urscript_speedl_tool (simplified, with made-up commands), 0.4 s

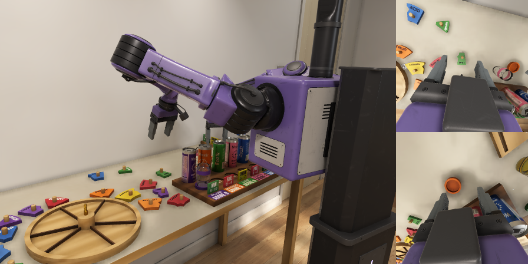R 98 368 1288, -2 100 7, 97 0 23, 72. L -143 289 1085, -25 93 27, 72 -1 70, 68. Base. Camera 466, 1 25 97, 100 -4 0

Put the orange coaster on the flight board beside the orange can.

right: speedl(in_tool([-0.008, -0.050, 0.092, 0.00, 0.01, -0.16]), a=5)
right: rq_move(61)
left: speedl(in_tool([0.011, -0.035, 0.008, 0.00, 0.00, 0.00]), a=5)
left: rq_move(70)
set_base([0.000, 0.000, 0.000])
